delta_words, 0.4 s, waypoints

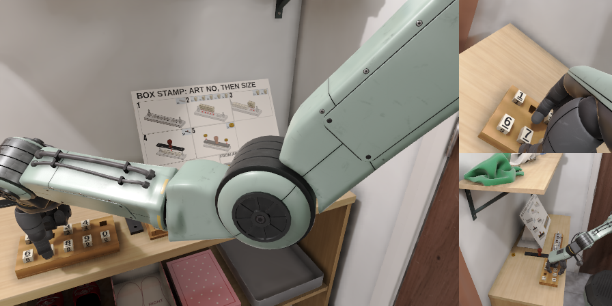R -350 453 493, -1 100 1, -40 -2 92, 19, tips 19 30 149, 20 83 150, 8 52 89, -13 48 79. Camera 508, 1 45 89, 100 -3 0

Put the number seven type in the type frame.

R left 1 down 13 tipaway 0 close 9t500507500i500493500m500500500r500500500
